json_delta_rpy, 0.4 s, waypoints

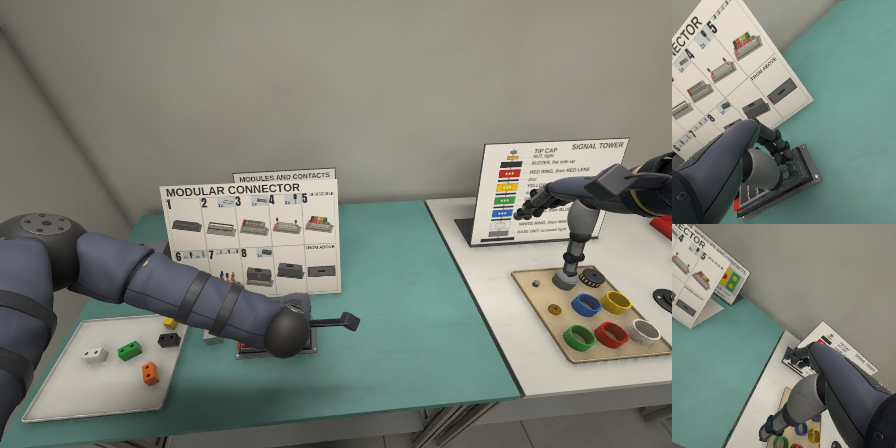R 407 -365 337, 0 0 -100, 100 0 0, 96, tips 15 -12 123, 21 106 124, 4 106 125, -13 107 122, -28 104 102. L 444 31 55, 0 0 -100, -100 -1 0, 2, tips 19 -39 123, 23 -56 124, 4 -56 123, -10 -40 62, -21 -39 56. Base. Head -6 43. Camera 132 -9 655, 73 -7 -68, -10 -99 0

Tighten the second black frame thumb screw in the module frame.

{"right": {"position": {"x": 0.8, "y": 0.5, "z": -0.1}, "rotation": {"roll": -0.1, "pitch": 0.0, "yaw": 0.0}}, "left": {"position": {"x": 2.7, "y": 2.8, "z": 0.6}, "rotation": {"roll": 0.0, "pitch": -0.3, "yaw": -47.1}, "grip": 0.00, "thumb": {"thumb_x": -2.7, "thumb_y": -25.9, "thumb_z": -12.5}, "index": {"index_x": -2.0, "index_y": 11.1, "index_z": -4.4}, "middle": {"middle_x": 1.5, "middle_y": 10.2, "middle_z": -4.7}, "ring": {"ring_x": 0.0, "ring_y": 0.0, "ring_z": -4.0}, "little": {"little_x": 0.3, "little_y": -0.7, "little_z": -3.2}}, "base": {"forward": 0.1, "left": 0.0, "turn_left": 0.0}}
